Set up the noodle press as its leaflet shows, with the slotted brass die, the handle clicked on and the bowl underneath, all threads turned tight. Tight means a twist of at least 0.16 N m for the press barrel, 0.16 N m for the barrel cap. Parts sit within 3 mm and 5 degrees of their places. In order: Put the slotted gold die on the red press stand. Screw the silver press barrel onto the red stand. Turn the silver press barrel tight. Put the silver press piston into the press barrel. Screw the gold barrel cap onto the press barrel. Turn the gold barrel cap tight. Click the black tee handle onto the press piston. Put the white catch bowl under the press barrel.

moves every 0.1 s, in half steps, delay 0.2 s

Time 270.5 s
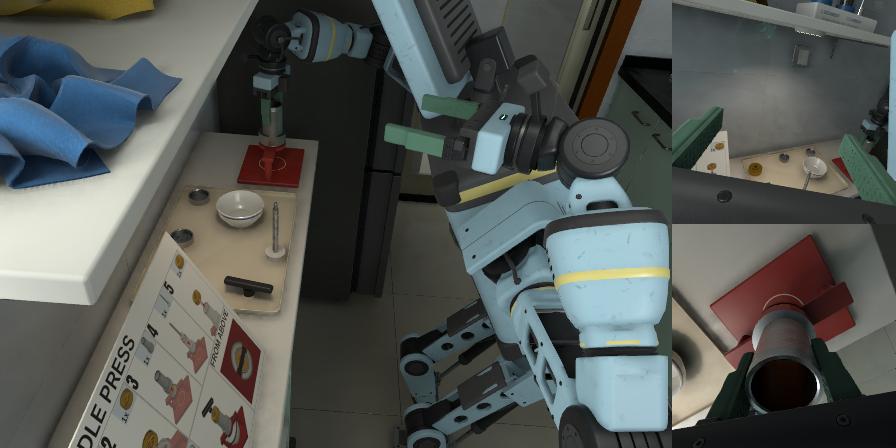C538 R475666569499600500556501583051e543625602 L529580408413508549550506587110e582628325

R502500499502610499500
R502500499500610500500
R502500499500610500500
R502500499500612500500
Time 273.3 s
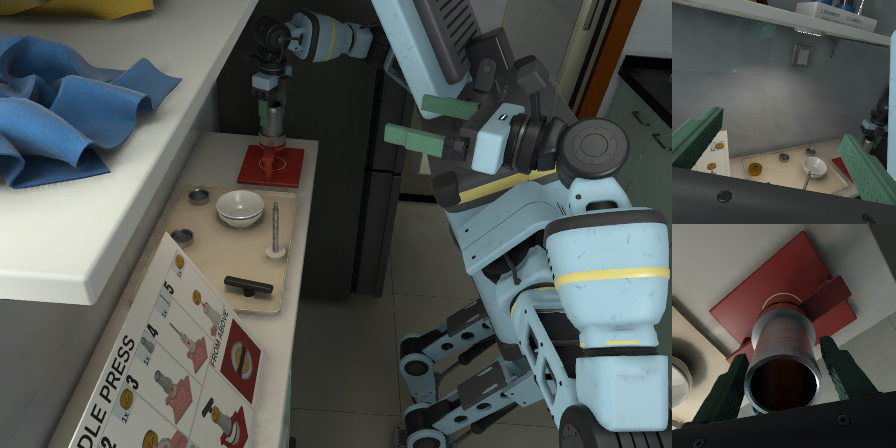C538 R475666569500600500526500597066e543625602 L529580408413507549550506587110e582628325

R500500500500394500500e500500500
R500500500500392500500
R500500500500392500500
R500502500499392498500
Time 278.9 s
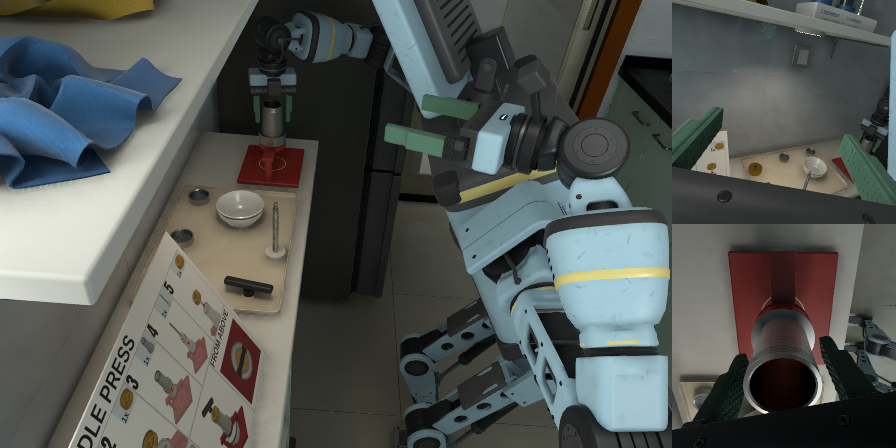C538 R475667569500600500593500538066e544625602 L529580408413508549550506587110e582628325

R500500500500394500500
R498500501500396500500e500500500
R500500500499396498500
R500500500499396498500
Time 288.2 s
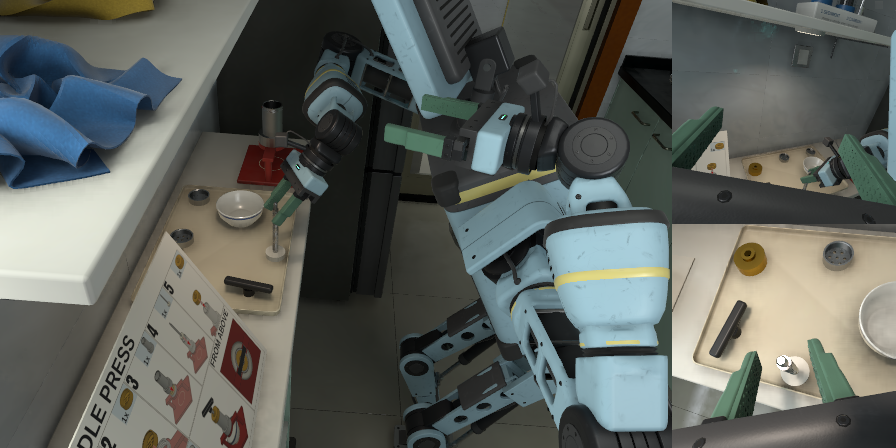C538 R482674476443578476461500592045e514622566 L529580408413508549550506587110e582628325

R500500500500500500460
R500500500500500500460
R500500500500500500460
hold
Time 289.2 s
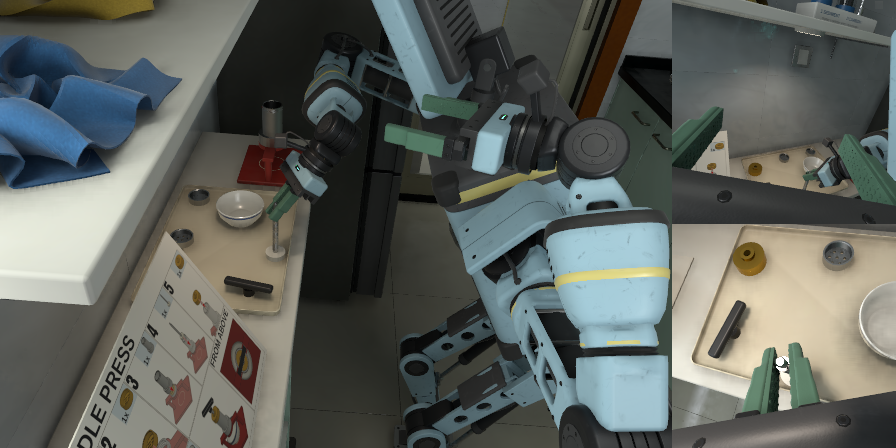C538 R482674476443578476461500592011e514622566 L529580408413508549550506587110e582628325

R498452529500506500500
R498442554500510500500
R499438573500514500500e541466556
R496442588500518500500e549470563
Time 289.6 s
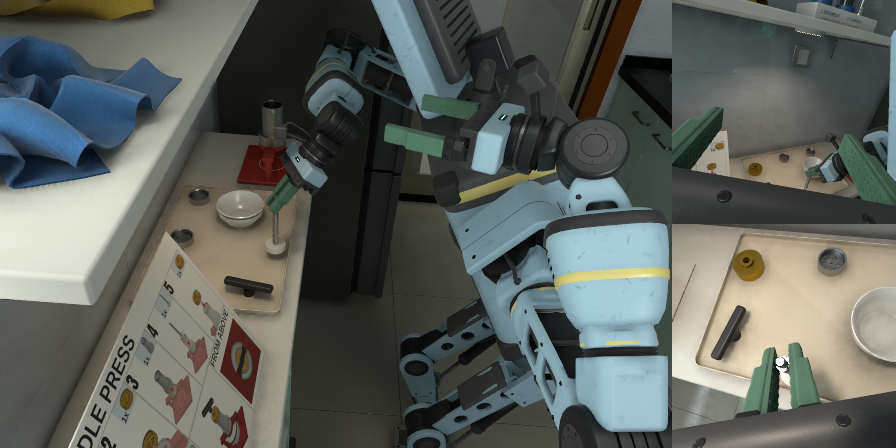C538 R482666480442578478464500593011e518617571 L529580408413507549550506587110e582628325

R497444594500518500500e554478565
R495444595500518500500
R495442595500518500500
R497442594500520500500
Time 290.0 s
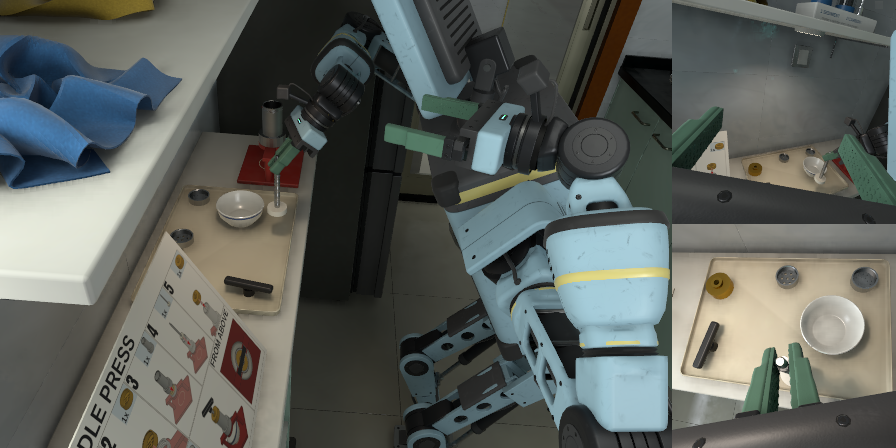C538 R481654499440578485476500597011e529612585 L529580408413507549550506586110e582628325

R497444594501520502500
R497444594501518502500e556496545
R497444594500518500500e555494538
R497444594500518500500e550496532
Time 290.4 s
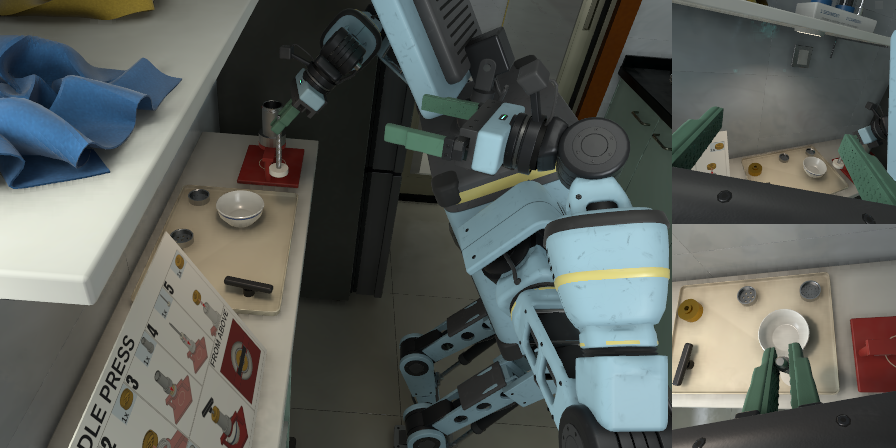C538 R480641520438578494490500599011e541612596 L529580408413507549550506586110e582628325

R497444594500518500500
R497446594500518500500
R497454598500520500500
R498466600500520500500
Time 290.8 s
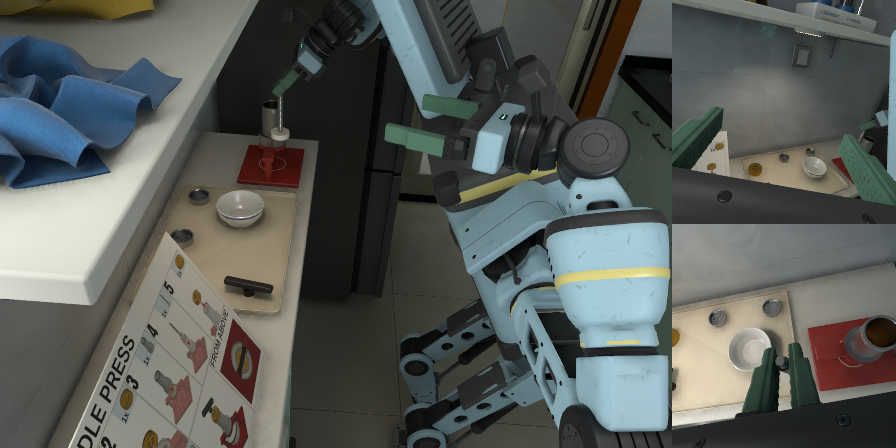C538 R479629541438578502503500600011e552612603 L529580408413507549550506587110e582628325

R497482594500518500500
R496494583500516500500e533512518
R499502560503510501500
R501502535503506501500
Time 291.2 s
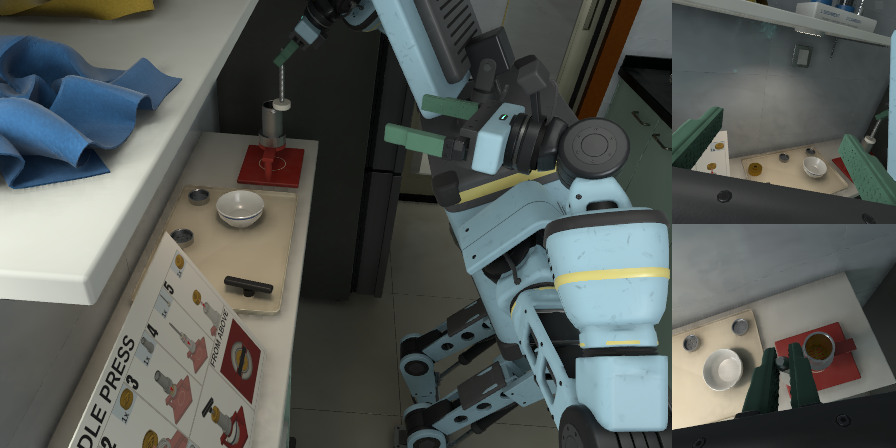C538 R479623561439578510517501599011e559615608 L529580408413508549550506587110e582628325

R500502515500504500500
hold
hold
R500500500
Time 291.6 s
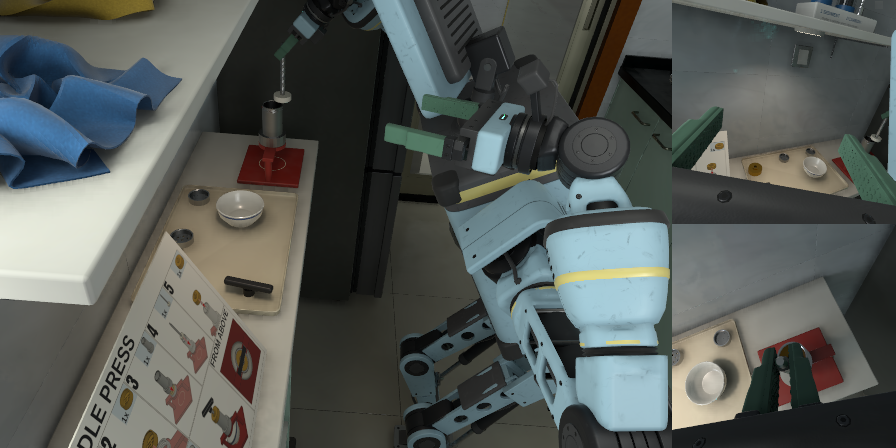C538 R478624569439578513521500598011e561616609 L529580408413508549550506587110e582628325

R498500501
R487504501
R476506505
R471510504
R474512505
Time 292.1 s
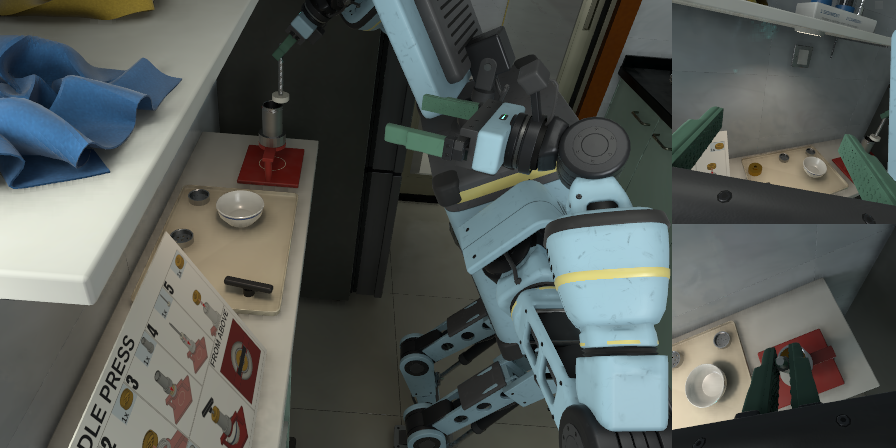C538 R476624569439578513522500598011e560616608 L529580408413508549550506587110e582628325

R484514503
R496516500
R500520500
R500520500
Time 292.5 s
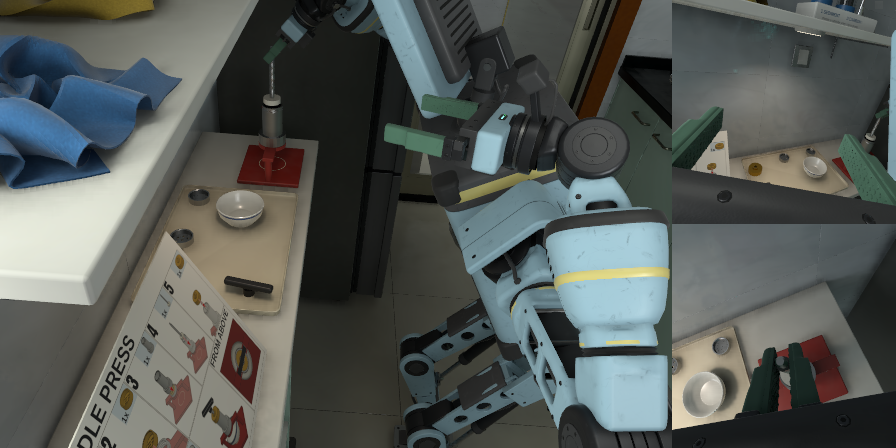C538 R472628570439578513522500598011e558618608 L529580408413508549550506587110e582628325

R500512500
hold
hold
R500514500
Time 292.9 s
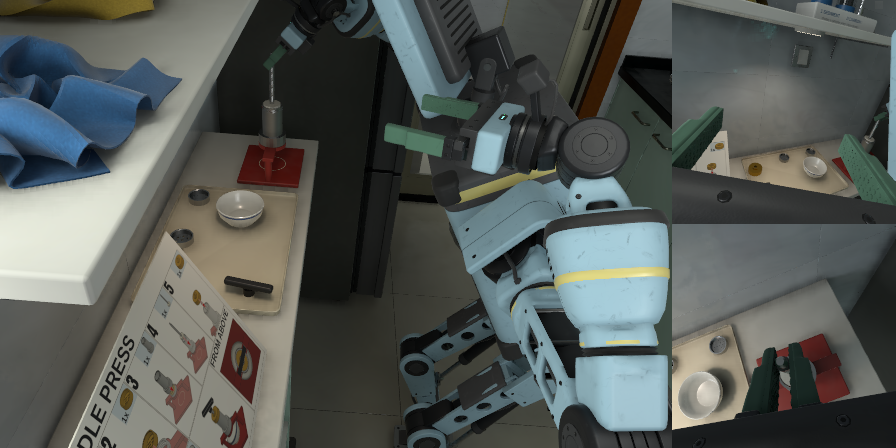C538 R472631570439578513521500598011e559619609 L529580408413508549550506587110e582628325

R500534500
R500556500
R500570500
R500570500e512520508
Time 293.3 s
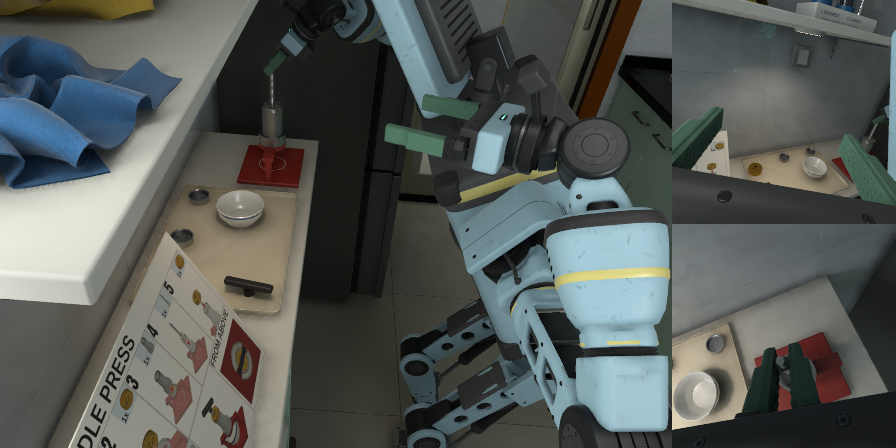C538 R472638570439578513522500598011e560622610 L529580408413508549550506587110e582628325

R500560500e511512506
R500538500e506510504
R501524502
hold
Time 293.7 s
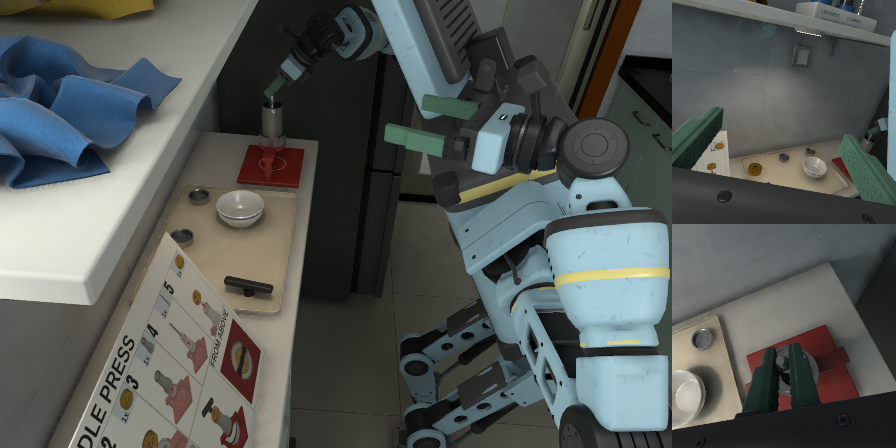C538 R472650570439578513522500598011e562625611 L529580408413507549550506587110e582628325

R500502500
hold
hold
R500502500500500500524
hold
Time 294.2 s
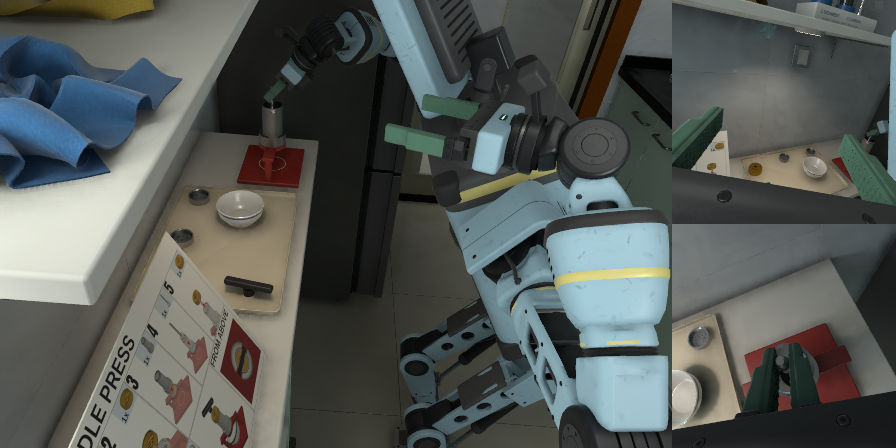C538 R472652570439578513521500598011e563626612 L529580408413508549550506587110e582628325

hold
hold
R505494497
R514482496
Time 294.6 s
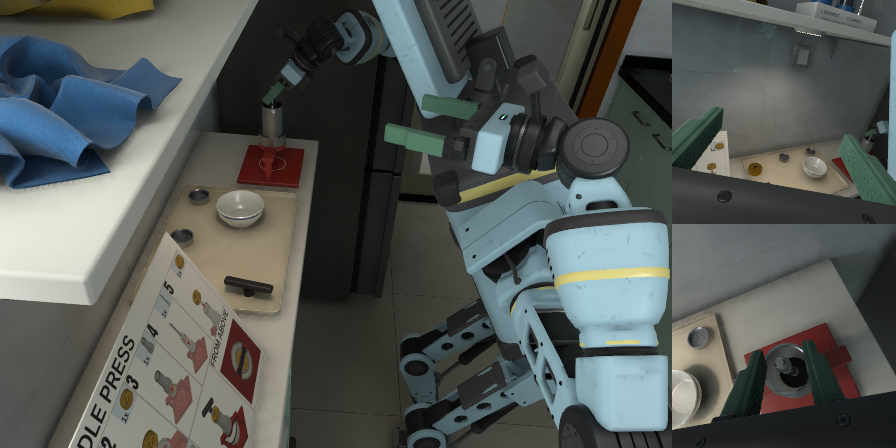C538 R472652570439578513521500598035e563626612 L529580408413508549550506587110e582628325

R528468489500496500500
R545456479500490500500
R556462459501474497500
R558488434500452496500
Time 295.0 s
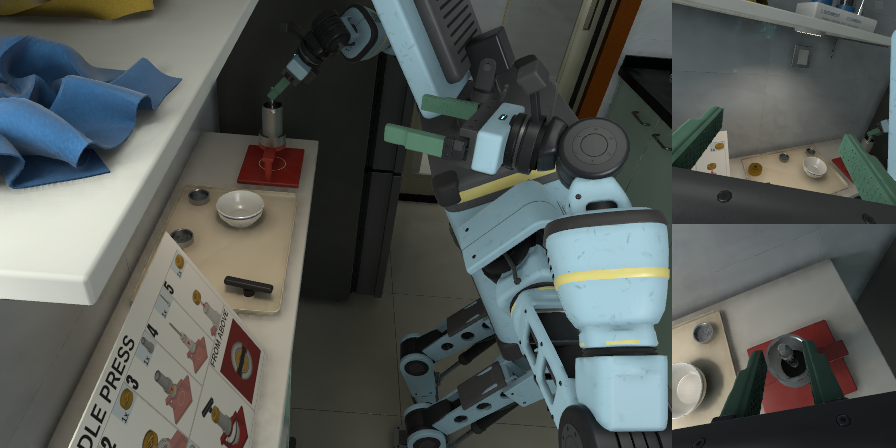C538 R478645567438578511518500598035e565625612 L529580408413508549550506587110e582628325

R550514422500438496500
R537530423500434496500
R523546426500434496540
R509562430500432496540
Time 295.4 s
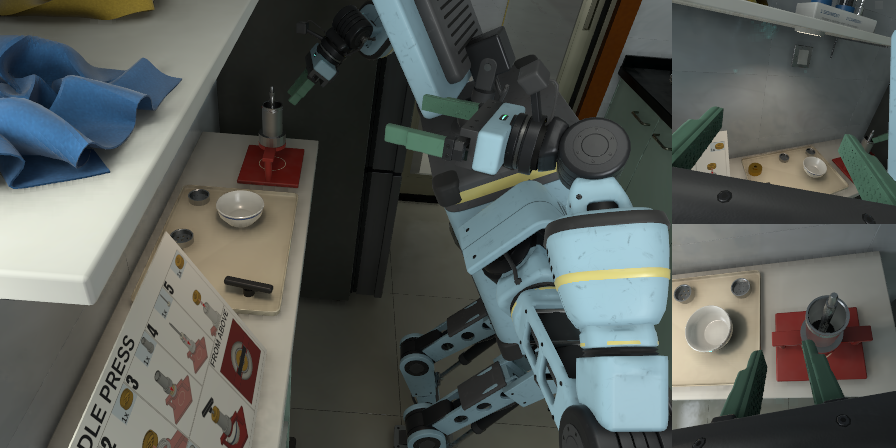C538 R489646552441580487477499597035e570627614 L529580408413507549550506587110e582628325

R499570436500436496540e488506497
R493568446501444497527e475506494
R491556458501456497500e473508495
R492540473499470498500
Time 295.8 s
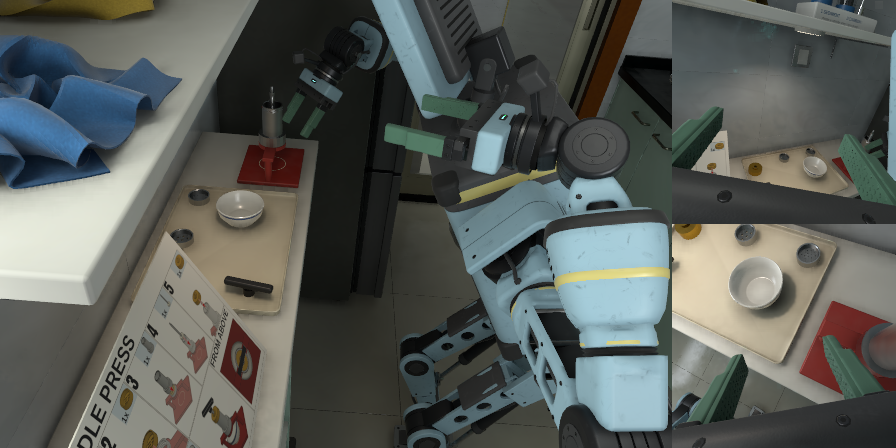C538 R490660538455582463436499577085e567629613 L529580408413508549550506587110e582628325

R496522486500484500500
R500510496500494500500
hold
hold
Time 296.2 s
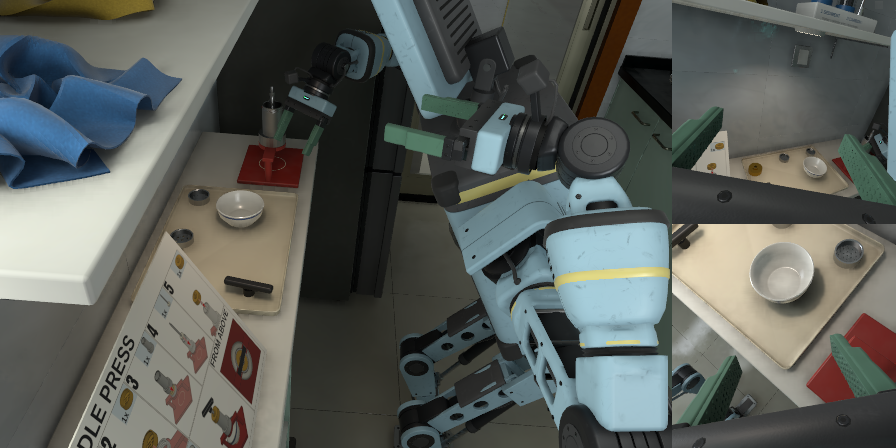C538 R489666535462582457425500566085e564631613 L529580408413508549550506587110e582628325

hold
B500502504
B501506515
B502512531
B503519546
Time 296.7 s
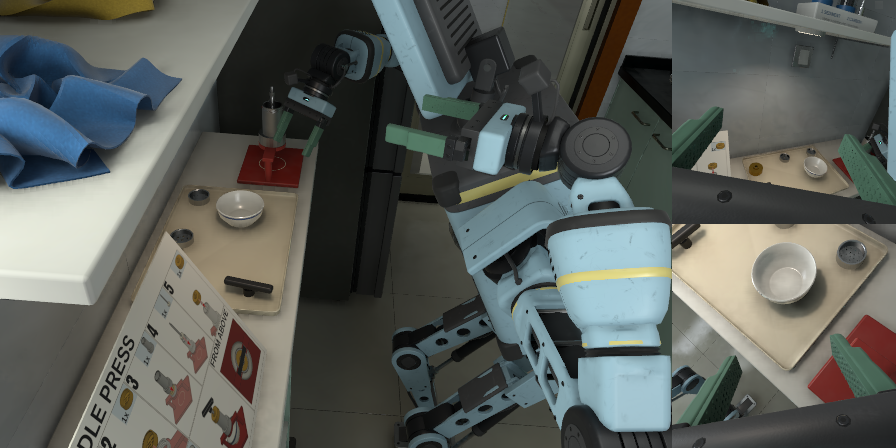C538 R488666532463582456424500565085e561631611 L530580407412508548548506587110e585628323

B504524558
B504527565
B504528568
B504527567
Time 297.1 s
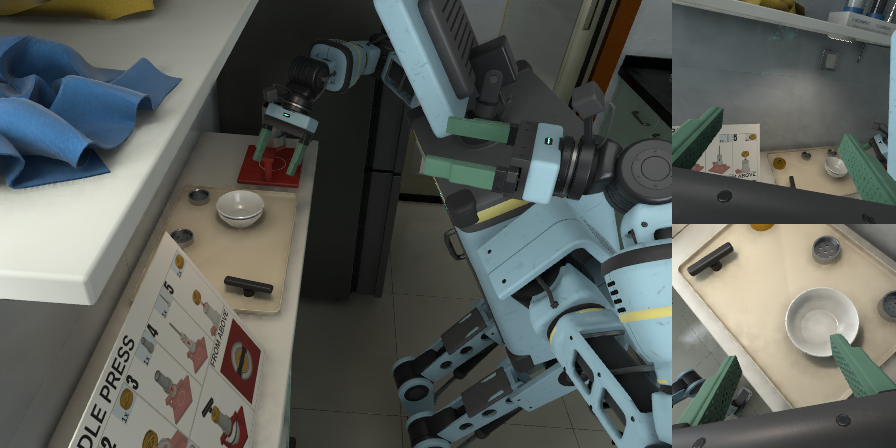C538 R477666502471582451414500551085e537631592 L540580385406508533533506594110e607628312

B503525563
B503521554
B502516541
B502510525
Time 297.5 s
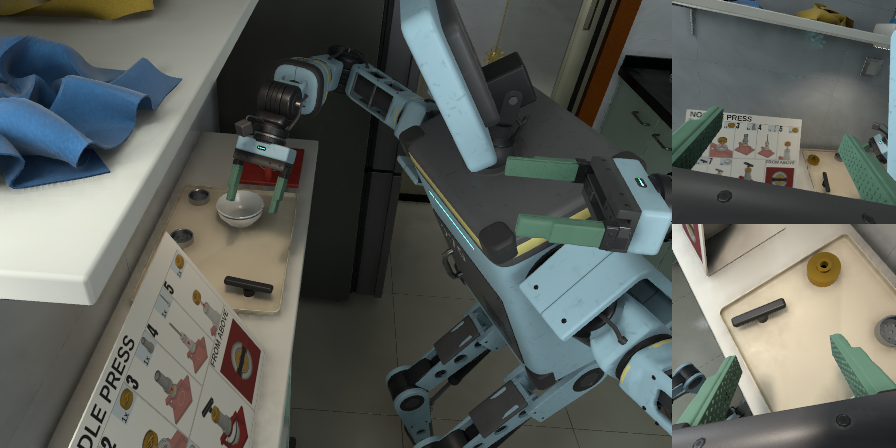C538 R472666466480582446406500534085e513631566 L556581363401507514515506599110e636628305

hold
hold
hold
hold
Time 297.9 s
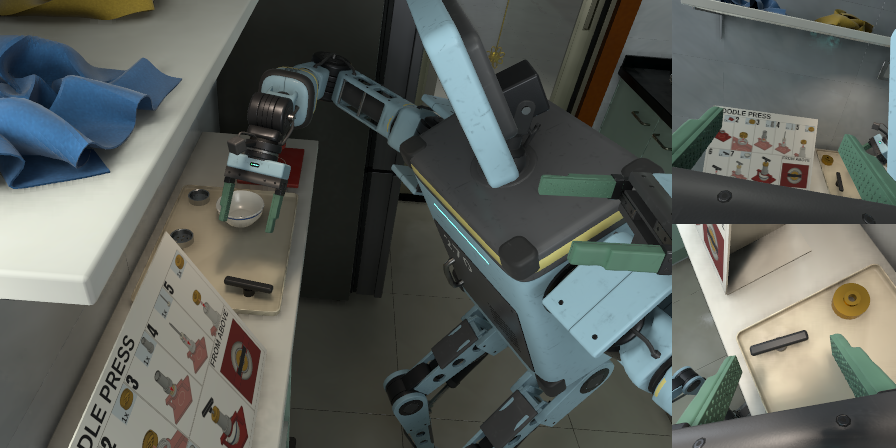C538 R472666458483582445405500530085e508631560 L560580359401507510510506599110e642628304

hold
hold
hold
R498502500
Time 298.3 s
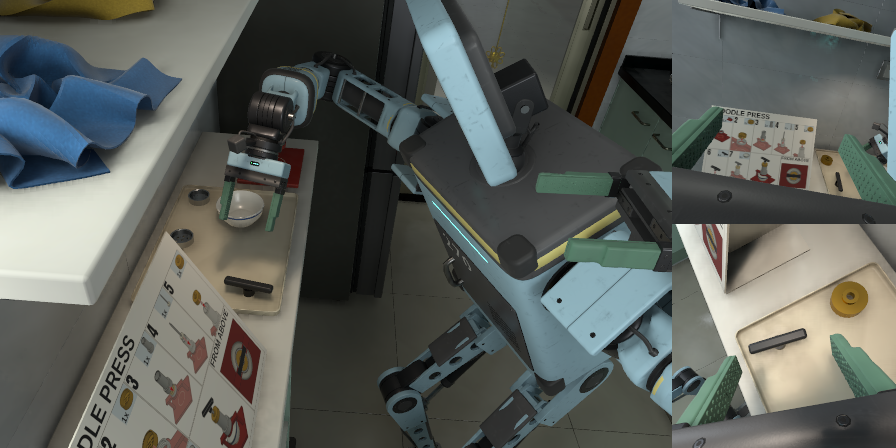C538 R472666458483582445405500530085e509631560 L560580359401508510510506599110e642628304

R490508496506496500500
R478516490512490498500
R462530485520482496500
R448542479528476496500
R436548475534470496500
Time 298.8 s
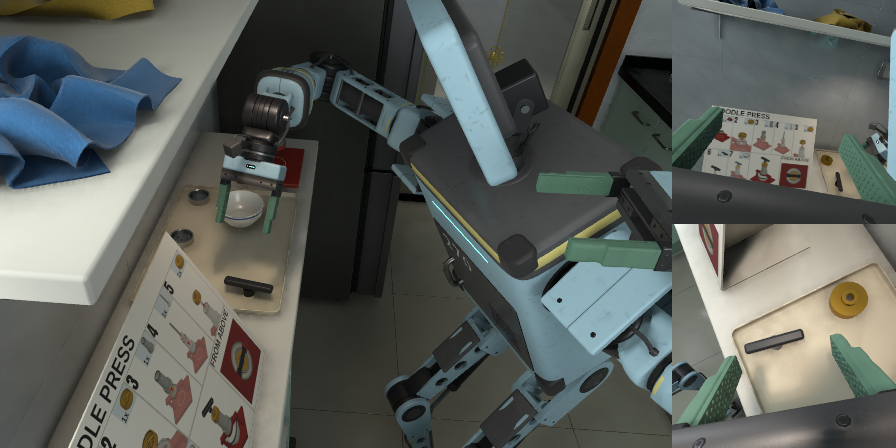C538 R468669457486585450403499525085e503630554 L560580359401507510510506599110e642628304

R428552473538468497500
R424554473540468499500e438490389
R426552475540468499500e448490381
R432546479536470501500
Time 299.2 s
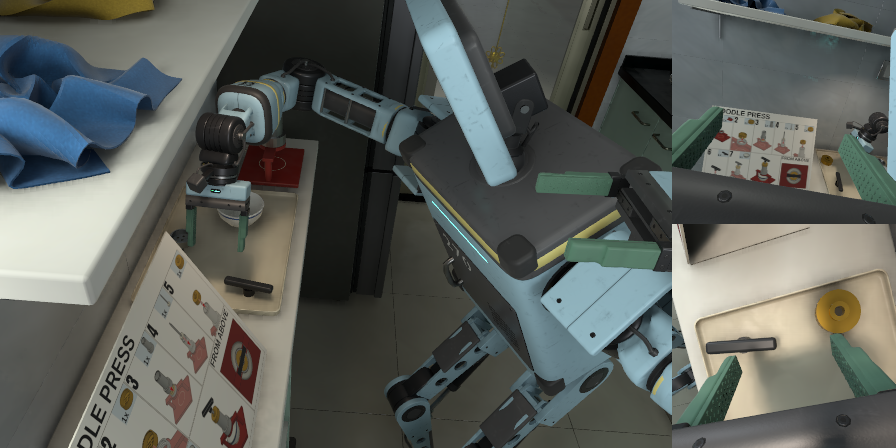C538 R454679451498596472400498502085e489628532 L560580359401508510510506599110e642628304

R442540481530474504500
R458528489522482504500
R474516492514490502500
R486506498506496502500
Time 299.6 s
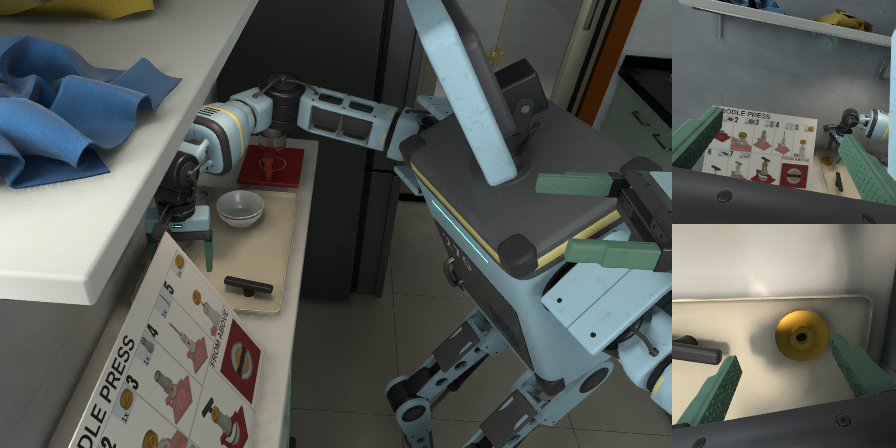C538 R440689446501600496402500480085e482628511 L560580359401508510510506599110e642628304

R494502500
hold
R500500500
R500502500
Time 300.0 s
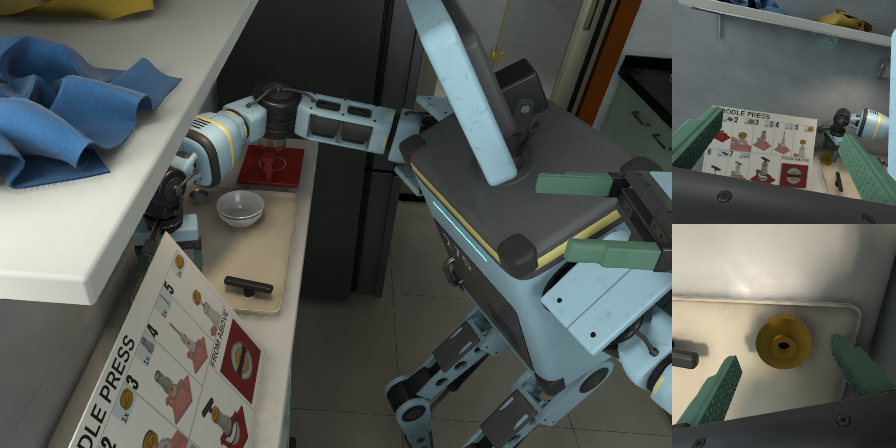C538 R438690446500600500403500477085e482629508 L560580359401508510510506599110e642628304

R500516504
R502530506
R502540504
R500540502
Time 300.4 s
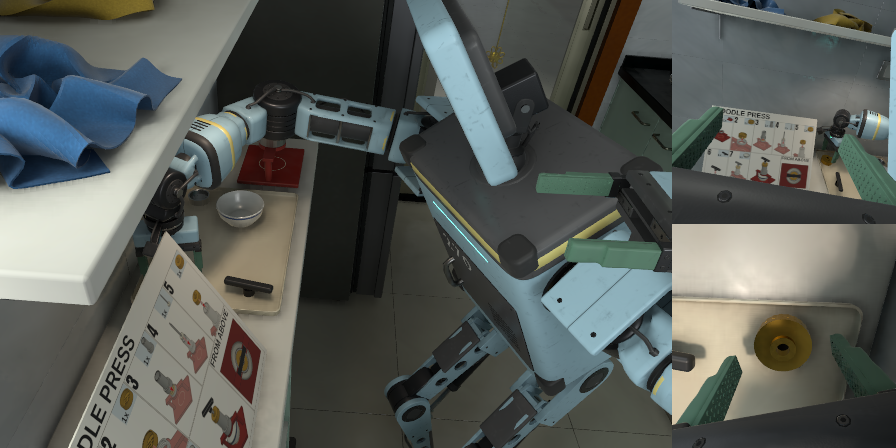C538 R438694446500600500403500478085e482630509 L560580359401508510510506599110e642628304

R500530500
R500516500
R500506500
hold
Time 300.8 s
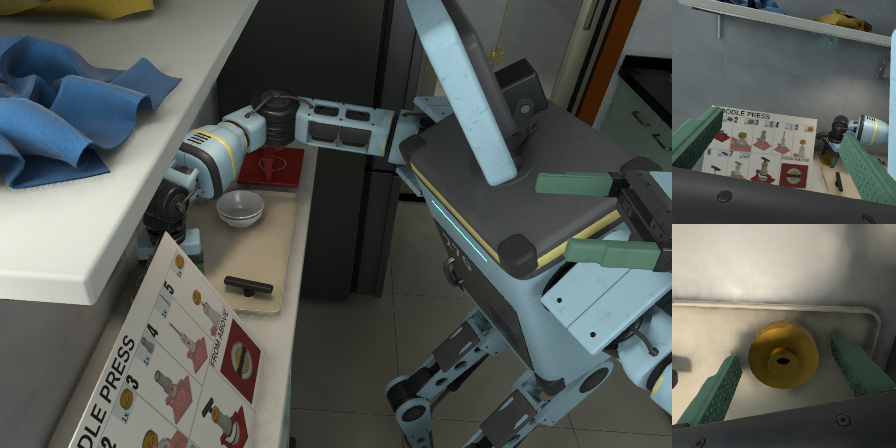C538 R438700447500600500403500478085e481634509 L560580359401508510510506599110e642628304

R500500500500500500463
hold
hold
hold
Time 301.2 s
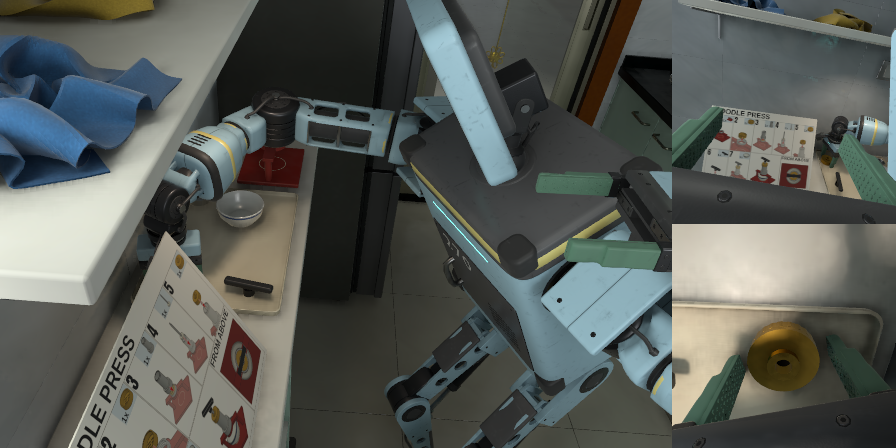C538 R438700447500600500403500478063e482634509 L560580359401508510510506599110e642628304

hold
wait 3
R502486500
R504472500500496500500
R514458504500480500500
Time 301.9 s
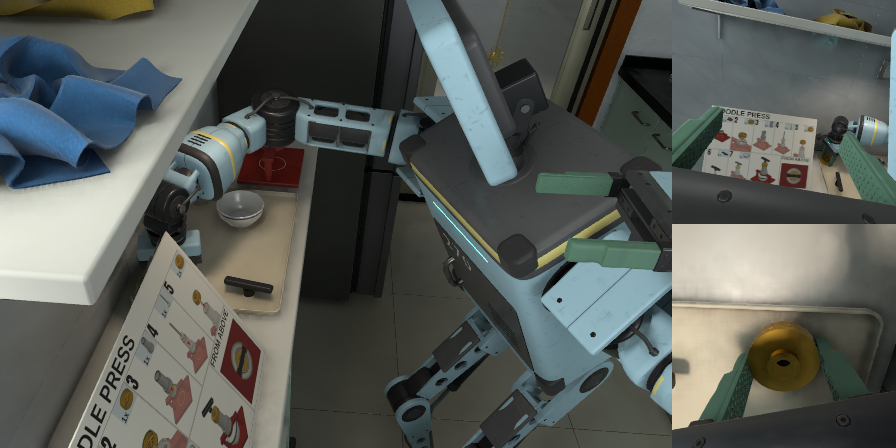C538 R438700447500600500403500478059e482633509 L560580359401508510510506599110e642628304

R528452512500464500500
R538452517500452500500
R544458519500444498500e511476538
R548462519500440498500e513476540
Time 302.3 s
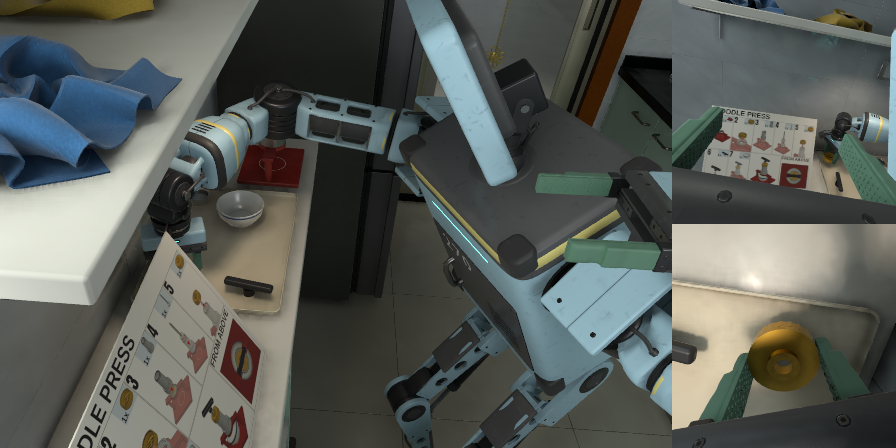C538 R442691448499600500409499460059e483629515 L560580359401508510510506599110e642628304

R548462519500440500500
R548462519500440500500
R548462519500438498500
R548462519502438498500
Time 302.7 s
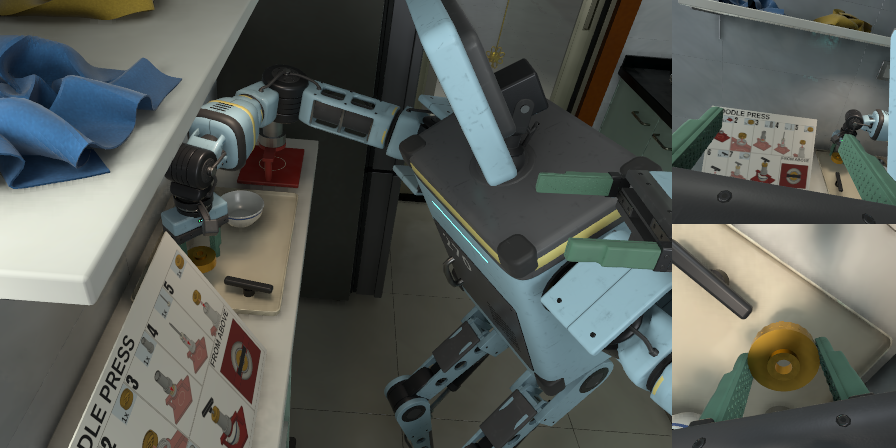C538 R452683453499600500435499424059e486625524 L560580359401507510510506599110e642628304

R548462519500440498500
R548462519500440498500
R546462519500442500500e516482528
R542468517500448500500
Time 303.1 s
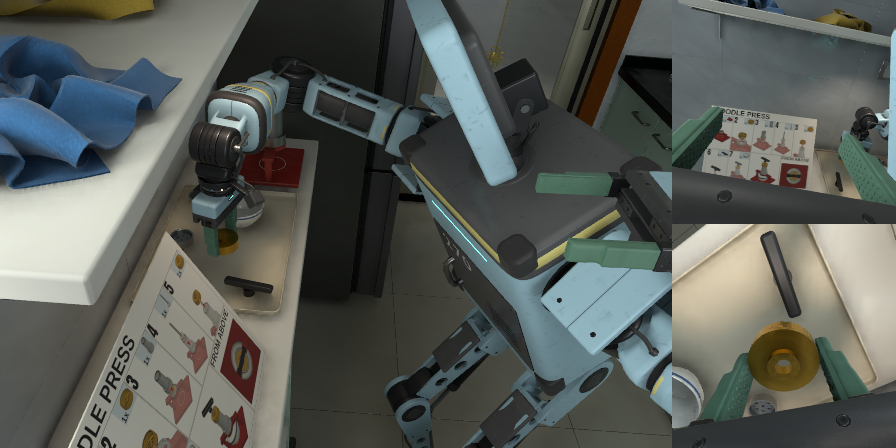C538 R463675457500600500477500403059e489623531 L560580359401507510510506599110e642628304

R536472513500456498500
R524480510502468498500
R514488506502480500500
R508494504500490500500
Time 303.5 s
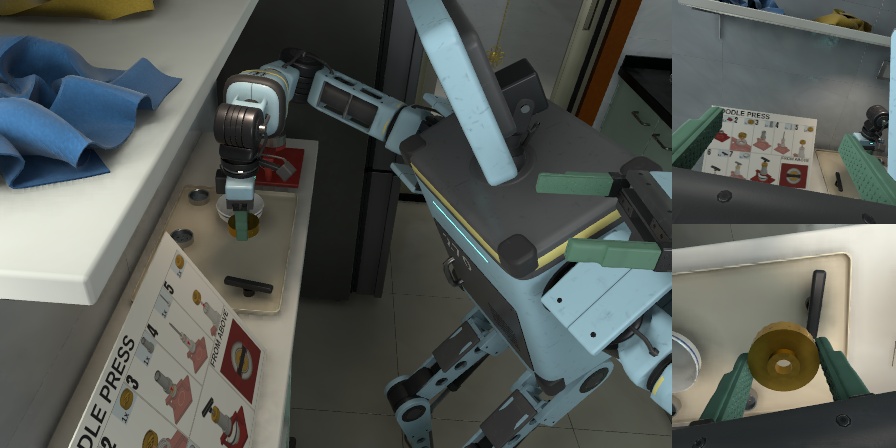C538 R472668461500600500514500401059e491621535 L560580359401507510510506599110e642628304

hold
hold
hold
B500499499
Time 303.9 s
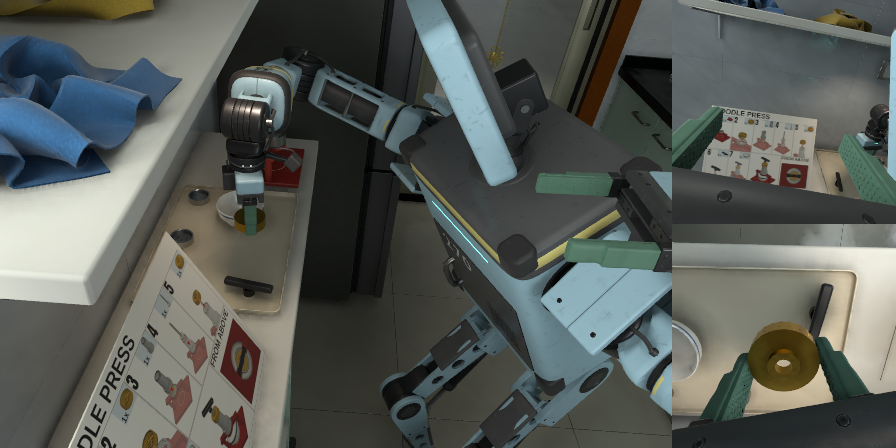C538 R473667461500600500520500402059e492620536 L560580359401508510510506599110e642628304

B497497491
R500500500 B493491477
B488485461
B483480447
B480477437
